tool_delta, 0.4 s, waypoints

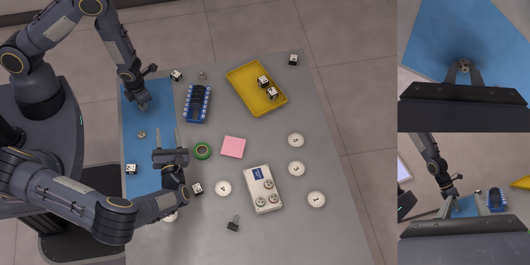R -185 1175 654, -15 -1 99, 96 25 14, 48. L -304 1309 849, 0 100 0, 62 0 -78, 28. Base. Camera 1326, -6 87 48, 100 7 0

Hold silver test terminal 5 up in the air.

R500500500 L500500471500500502491 B500500500
